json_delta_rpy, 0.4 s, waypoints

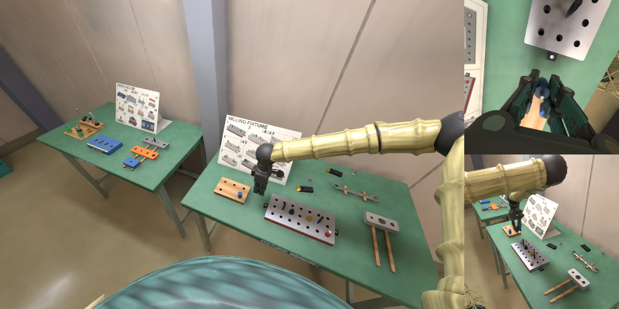R 616 4 955, 0 0 -100, -98 18 0, 19. Base. Camera 130 20 1644, 69 17 -70, 24 -97 0

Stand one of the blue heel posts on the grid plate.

{"arm": {"position": {"x": -22.4, "y": -76.7, "z": -11.5}, "rotation": {"roll": -0.1, "pitch": 0.4, "yaw": 0.1}, "grip": 0.09}, "base": {"forward": 0.4, "left": 0.0, "turn_left": 0.0}}
